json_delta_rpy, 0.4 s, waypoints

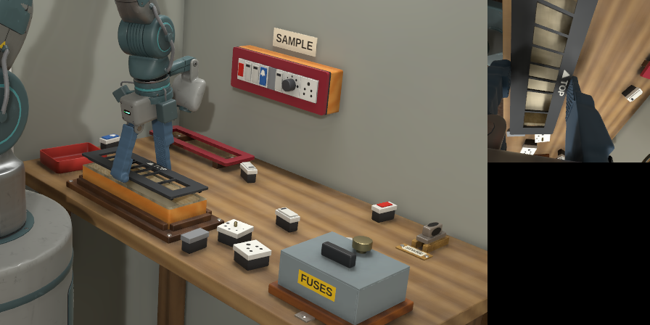R 378 248 73, 16 8 -98, 90 40 18, 84. Camera -10 -1122 581, 35 88 -33, 93 -35 7

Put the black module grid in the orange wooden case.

{"arm": {"position": {"x": -0.7, "y": -1.3, "z": -3.4}, "rotation": {"roll": 0.1, "pitch": -0.4, "yaw": -0.5}, "grip": 0.82}}
